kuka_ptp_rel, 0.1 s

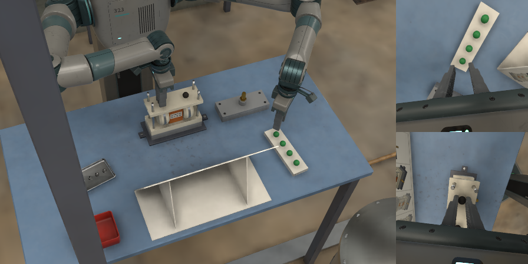R joints 109 21 -91 118 -72 87 8, 456 -24 1049, -1 0 -100, -100 3 1, 18. L joints 100 50 -98 93 96 -89 -99, 639 347 973, 0 0 -100, 63 -78 0, 35. Torso joints 671. Base. Camera 1532 -394 2420, -53 26 -81, 39 92 3

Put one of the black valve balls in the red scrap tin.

R: PTP_REL {A1 1.03, A2 0.02, A3 0.87, A4 -0.66, A5 1.44, A6 0.83, A7 -0.44}
R: GRIP(10.1)
